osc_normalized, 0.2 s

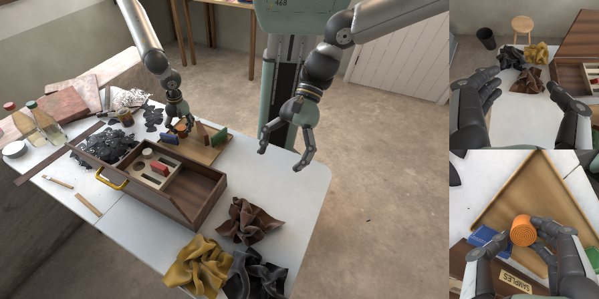R 303 -401 49, 0 0 -100, -54 84 0, 39, tips 0 -30 145, 23 19 147, 0 27 146, -23 9 147. L 583 -3 279, 66 -27 -70, -37 -93 0, 79, tips 0 49 145, 23 -48 146, 0 -47 147, -23 -48 146. Base. Camera 978 -32 729, -65 -18 -74, -22 97 -4

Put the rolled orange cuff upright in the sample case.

[0.003, 0.001, 0.050, 0.000, 0.000, 0.000, 0.62, 0.000, 0.000, 0.000, 0.000, 0.000, 0.000, 0.000, 0.000, 0.000, 0.000, 0.000, 0.000, 0.000, 0.000, 0.000, 0.000, 0.000, 0.000, -0.25, 0.000, 0.000, 0.000, 0.000, 0.000, 0.000, 0.000, 0.000, 0.000, 0.000, 0.000, 0.000, 0.000, 0.000, 0.000]
